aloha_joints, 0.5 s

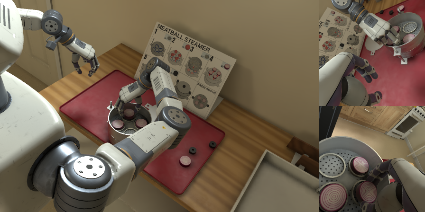R joints 70 3 -80 49 106 -91 -102, 537 34 92, 0 0 -100, -82 58 0, 40, tips 15 19 124, 24 74 125, 7 74 125, -10 43 56, -22 42 51. L joints 89 69 -96 113 96 -48 -14, 501 235 206, 0 0 -100, -58 82 0, 25, tips 15 -27 125, 24 -67 126, 6 -67 125, -10 -40 66, -21 -39 59. Torso joints 799. Base. Camera -104 -451 952, 62 34 -71, 58 -80 12
[1.556, 1.205, -1.671, 1.971, 1.670, -0.838, -0.252, 0.26, 0.015, -0.027, 0.125, 0.024, -0.067, 0.126, 0.006, -0.067, 0.125, -0.010, -0.040, 0.066, -0.021, -0.039, 0.059, 1.228, 0.060, -1.390, 0.856, 1.846, -1.584, -1.776, 0.41, 0.015, 0.019, 0.124, 0.024, 0.074, 0.125, 0.007, 0.074, 0.125, -0.010, 0.043, 0.056, -0.022, 0.042, 0.051, 0.799, 0.000, 0.000, 0.000]

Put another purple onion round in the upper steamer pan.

[1.556, 1.206, -1.671, 1.971, 1.670, -0.838, -0.252, 0.26, 0.015, -0.026, 0.125, 0.024, -0.067, 0.125, 0.006, -0.067, 0.125, -0.010, -0.040, 0.066, -0.021, -0.039, 0.059, 1.229, 0.056, -1.425, 0.839, 1.868, -1.562, -1.796, 0.26, 0.016, 0.028, 0.123, 0.023, 0.069, 0.124, 0.007, 0.070, 0.124, -0.010, 0.043, 0.056, -0.021, 0.042, 0.051, 0.799, 0.000, 0.000, 0.000]
